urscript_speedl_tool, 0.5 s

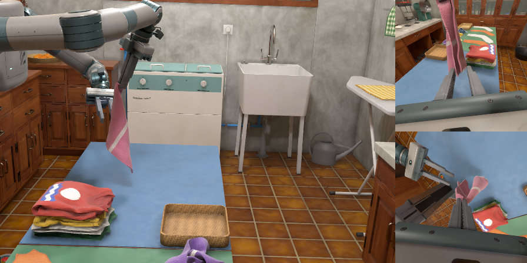R -246 314 1531, -36 93 8, 63 30 -72, 3. L -316 465 1616, 29 39 -87, -93 -10 -36, 32. Base. Camera 1476, 1 30 95, 100 -3 0

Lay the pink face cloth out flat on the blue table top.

speedl(in_tool([0.000, -0.001, 0.000, 0.00, 0.00, 0.00]), a=5) # right
rq_move(255) # right
speedl(in_tool([-0.001, 0.001, 0.015, 0.00, 0.00, 0.00]), a=5) # left
rq_move(192) # left
set_base([0.000, 0.000, 0.000])
